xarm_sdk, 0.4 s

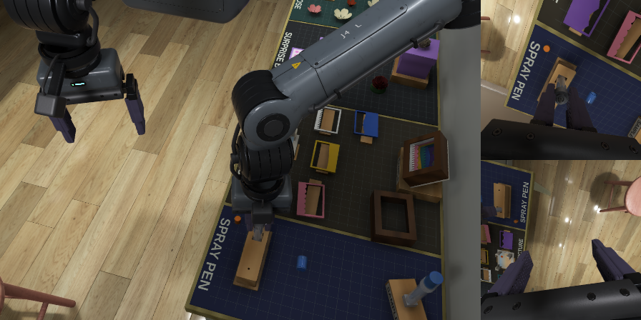R 459 41 303, 1 3 -100, 40 -91 -2, 94. L 446 285 102, 0 0 -100, -28 96 0, 21. Base. Camera 780 341 752, -57 -16 -81, -27 96 0
right.set_servo_cartesian([459.4, 41.1, 302.9, -178.8, -1.1, 23.8])
right.set_gripper_position(850)
left.set_servo_cartesian([446.1, 284.5, 101.6, 179.8, -0.1, -163.9])
left.set_gripper_position(191)
base.move(0.0, 0.0, 0.0)

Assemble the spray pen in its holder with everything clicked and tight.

left.set_servo_cartesian([446.0, 284.5, 101.7, 179.8, -0.2, -208.1])
left.set_gripper_position(0)
base.move(-0.2, -0.1, 0.0)
